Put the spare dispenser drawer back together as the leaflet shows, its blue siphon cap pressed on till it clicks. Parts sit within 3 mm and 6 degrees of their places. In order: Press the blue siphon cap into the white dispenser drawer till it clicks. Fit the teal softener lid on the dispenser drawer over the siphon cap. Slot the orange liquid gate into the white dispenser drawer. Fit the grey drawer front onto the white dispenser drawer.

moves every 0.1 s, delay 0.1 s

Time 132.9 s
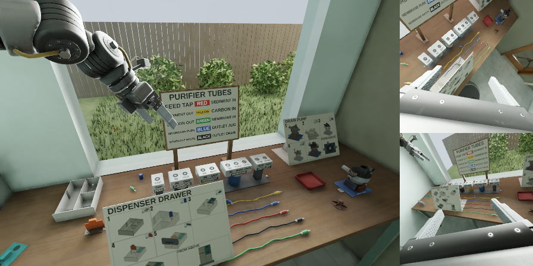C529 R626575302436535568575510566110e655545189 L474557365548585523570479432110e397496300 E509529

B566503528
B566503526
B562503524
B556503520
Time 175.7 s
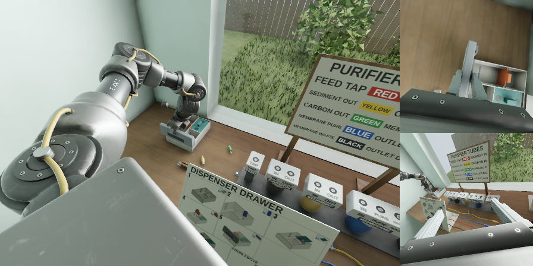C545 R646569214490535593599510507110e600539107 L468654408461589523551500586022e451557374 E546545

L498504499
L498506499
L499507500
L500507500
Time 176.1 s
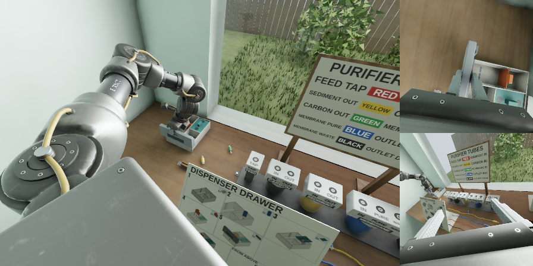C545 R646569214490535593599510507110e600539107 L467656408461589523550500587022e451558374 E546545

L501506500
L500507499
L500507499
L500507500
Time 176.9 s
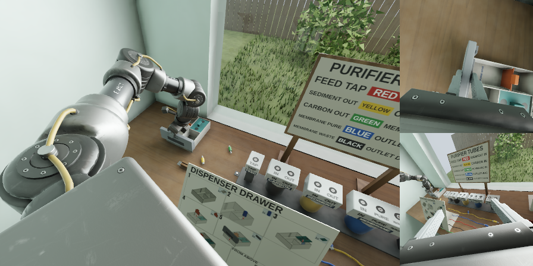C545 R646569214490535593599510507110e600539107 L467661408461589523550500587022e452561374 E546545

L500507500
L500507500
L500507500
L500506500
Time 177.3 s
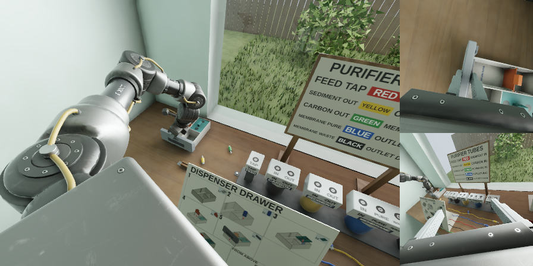C545 R646569214490535593599510507110e600539107 L467664408461589523550500587022e453563373 E546545

L500506500
L500507500
L500507500
L500507500
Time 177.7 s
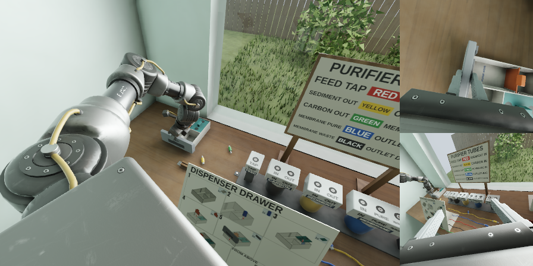C545 R646569214490535593599510507110e600539107 L467666408461589523550500587022e454564373 E546545

L500507501
L500507500
L500507500
L501507500
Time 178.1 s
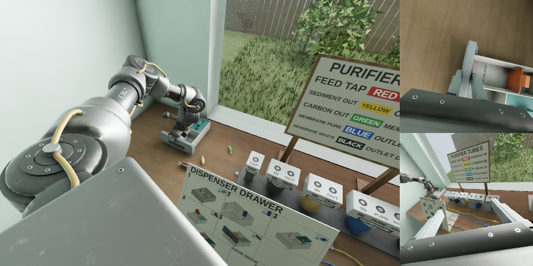C545 R646569214490535593599510507110e600539107 L467669408461589523550500587022e455566373 E546545

L501507500
L500505500
hold
hold
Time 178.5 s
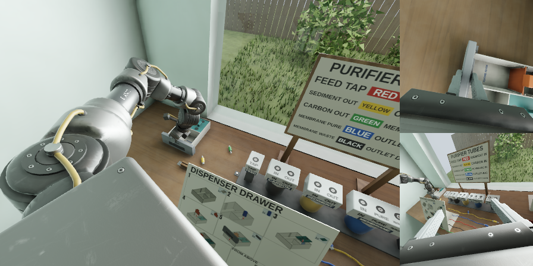C545 R646569214490535593599510507110e600539107 L468670408461589523550500586022e456567373 E546545

hold
L500502500500500500515
hold
hold
hold
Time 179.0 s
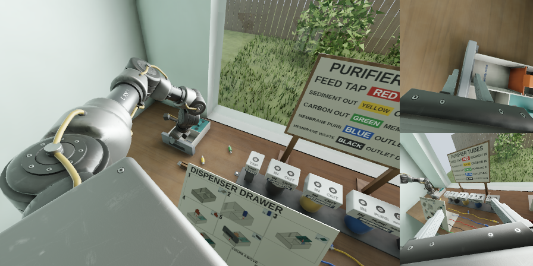C545 R646569214490535593599510507110e600539107 L468670408461589523550500586037e456568373 E546545

hold
L501495500
L502487499
L502475495
L500467490e487476502
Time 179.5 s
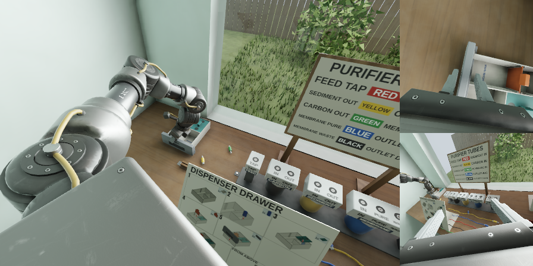C545 R646569214490535593599510507110e600539107 L468667408461589523550500586037e455566373 E546545

L499461482e486468502
L498459474e486466501
Re500500500 L497461469e487466499
L497464470e490466498
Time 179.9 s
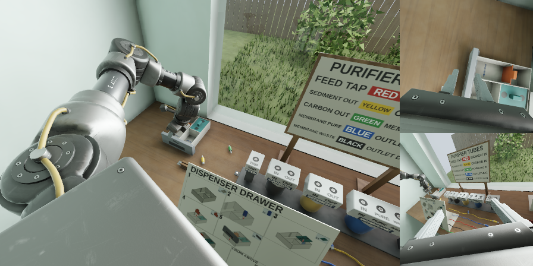C545 R646569214490535593599510507110e600539107 L468649398461589524551499586037e448552374 E546545

Re500499500 L497474475e497471498
L498481481e500476499
Re500494500 L498490490e502485499
hold
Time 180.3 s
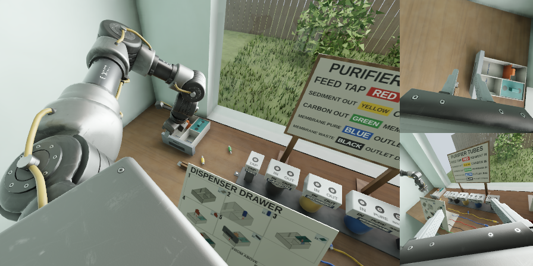C545 R646570214490535593599510507110e600539107 L467641391461589524550499586037e447544373 E546545

hold
hold
hold
hold
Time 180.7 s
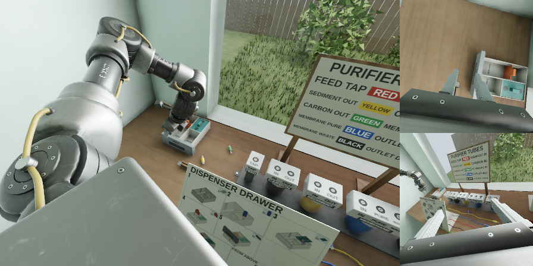C545 R646569214490535593599510507110e600539107 L467640390461589523550500586037e447543373 E546545

hold
hold
hold
hold
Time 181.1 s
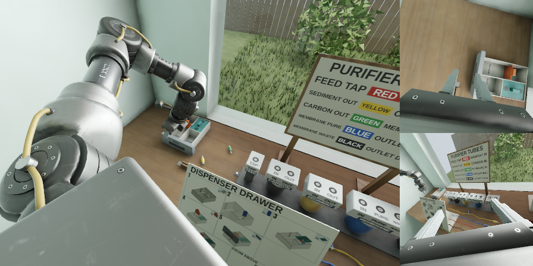C545 R646569214490535593599510507110e600539107 L467640390461589523550500586037e447543373 E546545

hold
hold
hold
hold
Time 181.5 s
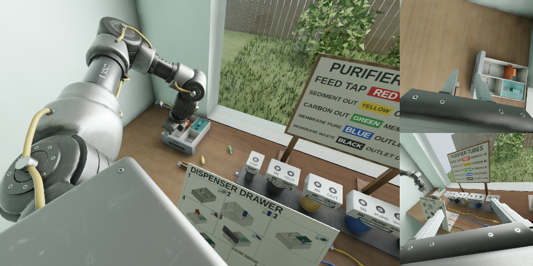C545 R646569214490535593599510507110e600539107 L467640390461589523550500586037e447543373 E546545

done
